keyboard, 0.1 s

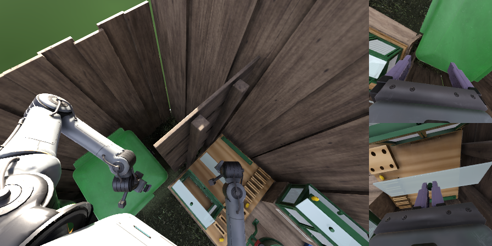R 202 814 61, 4 100 5, -69 0 72, 12. L -226 785 8, 0 100 0, -88 0 48, 94. Base. Camera 1019, 0 92 40, 100 0 0

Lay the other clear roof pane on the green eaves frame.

R> a15 r6 s15 k2 j2 x12
